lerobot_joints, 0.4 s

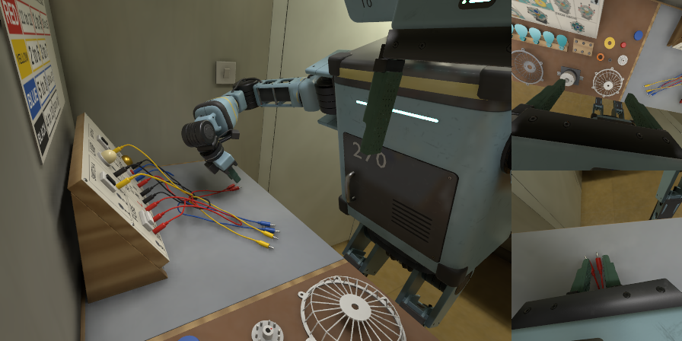R joints 82 74 -82 114 95 -109 -147, 269 -410 53, -60 -11 -79, -17 98 0, 22. L joints 148 47 -98 109 122 -101 63, 398 220 369, 0 0 -100, 0 -100 0, 110. Torso joints 462. Base. Camera 621 319 441, -47 -79 -41, -87 48 7
{"right_j1.pos": 81.8, "right_j2.pos": 73.6, "right_j3.pos": -81.8, "right_j4.pos": 114.1, "right_j5.pos": 95.1, "right_j6.pos": -109.0, "right_j7.pos": -147.1, "right_grip.pos": 20, "left_j1.pos": 148.5, "left_j2.pos": 46.8, "left_j3.pos": -98.0, "left_j4.pos": 108.6, "left_j5.pos": 122.0, "left_j6.pos": -101.0, "left_j7.pos": 63.1, "left_grip.pos": 100, "t1.pos": 462.5, "forward.pos": 0.0, "left.pos": 0.0, "turn_left.pos": 0.0}

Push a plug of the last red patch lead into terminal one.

{"right_j1.pos": 81.5, "right_j2.pos": 73.5, "right_j3.pos": -81.9, "right_j4.pos": 114.0, "right_j5.pos": 94.8, "right_j6.pos": -108.7, "right_j7.pos": -147.2, "right_grip.pos": 20, "left_j1.pos": 148.5, "left_j2.pos": 46.8, "left_j3.pos": -98.0, "left_j4.pos": 108.6, "left_j5.pos": 122.0, "left_j6.pos": -101.0, "left_j7.pos": 63.1, "left_grip.pos": 100, "t1.pos": 462.5, "forward.pos": 0.0, "left.pos": 0.0, "turn_left.pos": 0.0}
